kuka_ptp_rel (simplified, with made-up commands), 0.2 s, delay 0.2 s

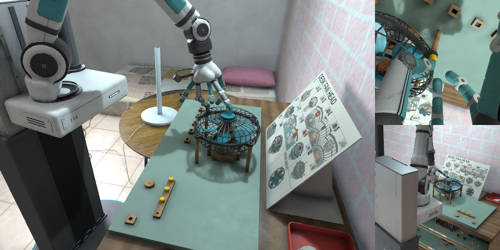R joints -40 17 120 -15 33 -19, 462 288 153, 23 1 -97, 32 94 8, 26, tips 0 -19 144, 113 -36 129, 13 18 146, -13 18 146, -113 -36 129. Torso joints 674. Base. Camera 731 -504 567, -35 78 -52, 91 41 0

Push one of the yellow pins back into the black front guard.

PTP_REL {A1 -0.01, A2 -2.31, A3 -0.40, A4 1.02, A5 2.59, A6 -1.21}
GRIP(19.6)
SET_thumb({thumb_x 0.0, thumb_y 7.9, thumb_z -3.5})
SET_index({index_x -1.0, index_y -0.1, index_z 1.0})
SET_middle({middle_x -4.3, middle_y -5.9, middle_z -1.8})
SET_ring({ring_x 3.9, ring_y -4.3, ring_z -1.3})
SET_little({little_x 1.3, little_y 0.1, little_z 0.8})
SET_base({forward -0.2, left 0.1, turn_left 0.04})
